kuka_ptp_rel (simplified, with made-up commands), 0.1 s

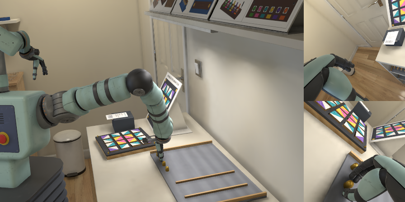R joints 64 116 -110 111 -1 13 79, 315 -514 26, 0 0 -100, 95 31 0, 23, tips 13 21 104, 17 57 105, 3 57 105. L joints 146 59 -97 118 126 -88 113, 402 54 379, -1 0 -100, -100 0 1, 81, tips 13 10 103, 18 -89 104, 3 -90 105. Torso joints 255. Base. Camera -1067 -868 717, 92 25 -29, 24 -97 -8

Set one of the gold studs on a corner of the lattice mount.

R: PTP_REL {A1 -0.02, A2 -0.04, A3 0.02, A4 -0.06, A5 0.00, A6 0.03, A7 0.00}
R: GRIP(23.0)
L: PTP_REL {A1 -0.02, A2 -0.05, A3 0.00, A4 -0.05, A5 0.00, A6 0.00, A7 -0.01}
